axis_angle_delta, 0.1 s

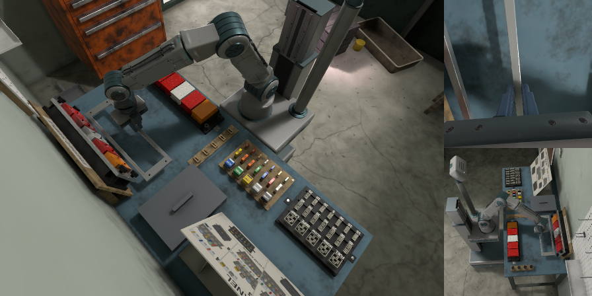R 551 -182 65, -1 0 -100, -100 -2 1, 12. Base. Camera 713 377 873, -36 -30 -88, -71 70 5

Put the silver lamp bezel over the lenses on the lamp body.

position: -3.5 0.0 3.5; rotation: -0.45 0.89 -0.01 1.5; gripper: 0.0
base: 0.0 0.0 0.0
